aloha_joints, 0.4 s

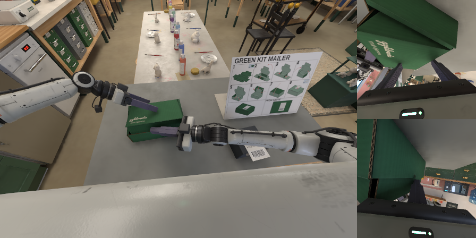R joints 42 43 -86 113 30 -2 16, 380 76 102, 28 93 -23, -96 29 0, 0. L joints 71 48 -89 86 126 -47 -35, 516 95 104, 8 -76 -64, 78 44 -43, 100. Torso joints 392. Base. Head -5 57. Camera 140 -6 548, 54 -5 -84, -9 -100 0
[1.247, 0.845, -1.561, 1.506, 2.203, -0.821, -0.615, 0.78, 0.726, 0.753, -1.495, 1.975, 0.524, -0.027, 0.273, 0.00, 0.392, 0.000, 0.000, 0.000, -0.089, 0.996]

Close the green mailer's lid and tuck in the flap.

[1.181, 0.868, -1.503, 1.525, 2.164, -0.842, -0.908, 0.78, 0.663, 0.863, -1.466, 2.077, 0.502, -0.025, 0.256, 0.00, 0.392, 0.000, 0.000, 0.000, -0.089, 0.995]
